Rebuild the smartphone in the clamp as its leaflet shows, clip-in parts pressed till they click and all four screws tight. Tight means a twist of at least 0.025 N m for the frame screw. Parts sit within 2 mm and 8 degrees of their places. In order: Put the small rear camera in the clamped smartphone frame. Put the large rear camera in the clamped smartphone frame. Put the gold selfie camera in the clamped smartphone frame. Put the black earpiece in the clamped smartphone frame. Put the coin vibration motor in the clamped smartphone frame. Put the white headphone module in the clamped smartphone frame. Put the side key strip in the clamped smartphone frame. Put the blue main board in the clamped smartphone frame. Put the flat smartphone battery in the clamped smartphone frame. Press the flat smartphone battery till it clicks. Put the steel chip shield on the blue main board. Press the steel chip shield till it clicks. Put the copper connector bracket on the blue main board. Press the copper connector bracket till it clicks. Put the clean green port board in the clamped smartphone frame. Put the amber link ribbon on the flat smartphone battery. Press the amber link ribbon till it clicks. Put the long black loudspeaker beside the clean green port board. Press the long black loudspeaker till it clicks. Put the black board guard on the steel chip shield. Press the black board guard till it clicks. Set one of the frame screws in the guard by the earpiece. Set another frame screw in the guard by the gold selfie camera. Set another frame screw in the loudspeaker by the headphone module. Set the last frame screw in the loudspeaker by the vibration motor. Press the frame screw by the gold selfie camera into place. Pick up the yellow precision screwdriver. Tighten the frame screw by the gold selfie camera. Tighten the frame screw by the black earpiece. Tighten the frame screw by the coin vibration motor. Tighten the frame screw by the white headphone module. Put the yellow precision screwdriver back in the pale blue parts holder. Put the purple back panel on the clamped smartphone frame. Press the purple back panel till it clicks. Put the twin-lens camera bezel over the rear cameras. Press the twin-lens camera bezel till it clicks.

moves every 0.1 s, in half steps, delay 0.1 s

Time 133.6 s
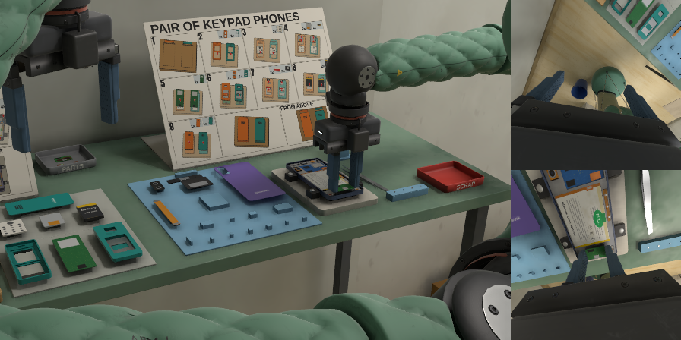C524 R543645553501600500589499545033e654593611 L448580446500600500564500577110e434575331

R502504499
R502502499500500500504
hold
R501500497
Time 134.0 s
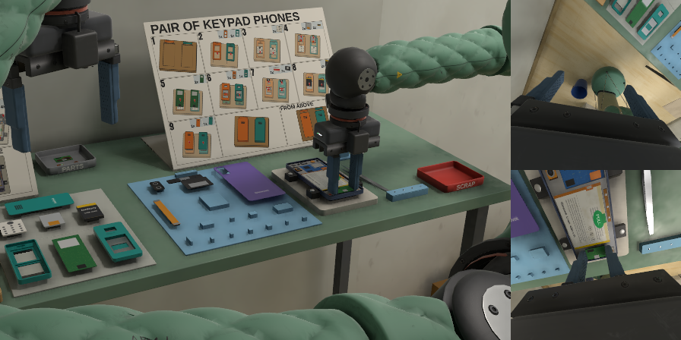C524 R543647553501600500589499545036e654593611 L448580446500600500564500577110e434575331

hold
R502498499
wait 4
R503494501
R501492502501500502463
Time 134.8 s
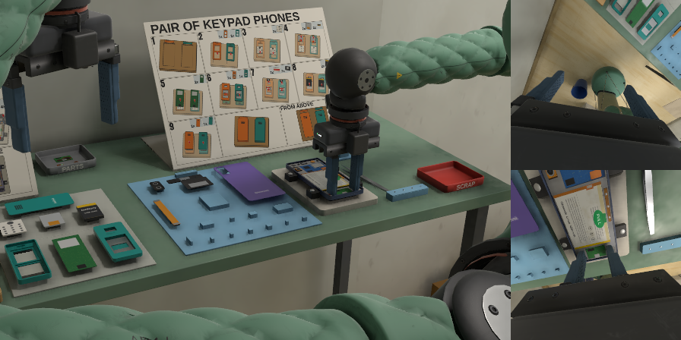C524 R543647553501600500589499545037e654593611 L448580446500600500564500577110e434575331

hold
R502496499
hold
hold
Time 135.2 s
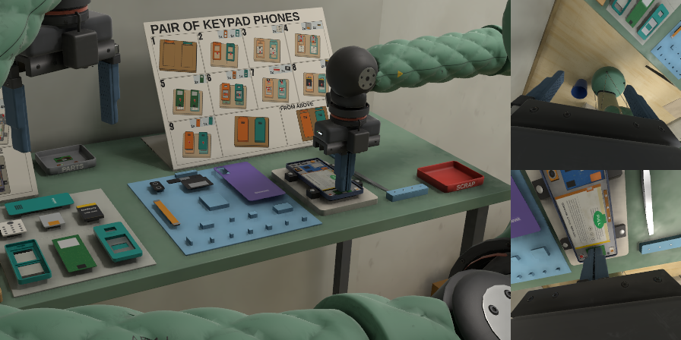C524 R543646553500600500589500545000e655593611 L448580446500600500564500577110e434575331

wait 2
R502500499
R502504499
R502504499
R502502499
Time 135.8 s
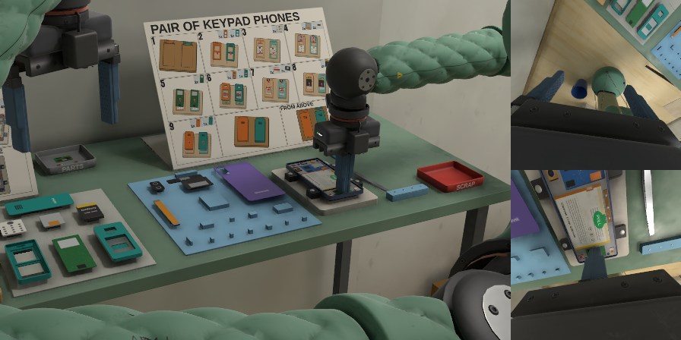C524 R543647553500600500589500545000e655594611 L448580446500600500564500577110e434575331

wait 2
R502490499
R497478497500500500520
R477466493
R452462486
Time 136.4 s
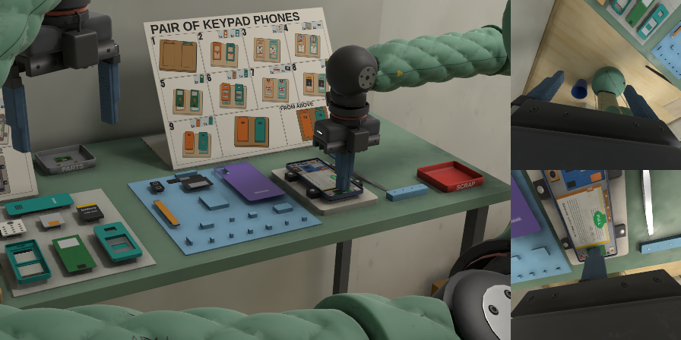C524 R541643553500600500589500545002e652592611 L449580446500600500564500577110e434575331

R424472482e403470504
R406484476
R401492474
R401496474
